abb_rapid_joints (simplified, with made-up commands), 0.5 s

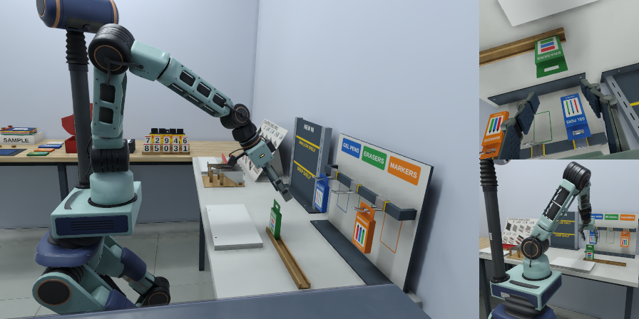R joints 82 31 78 120 -56 26 30, 559 -126 166, 58 -1 -82, 0 100 0, 78. Torso joints 271. Base. Camera 233 -978 505, 20 94 -26, 98 -20 5
MoveAbsJ [82.3,30.7,78.2,119.8,-55.9,25.8,30.3], v10, fine, tool0;
g_MoveTo 78.3;
Set_torso [271.4];
Set_base [0.0,0.0,0.0];

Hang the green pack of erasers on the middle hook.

MoveAbsJ [86.2,30.0,79.7,123.3,-55.5,24.2,29.5], v60, fine, tool0;
Set_base [0.0,0.1,0.0];
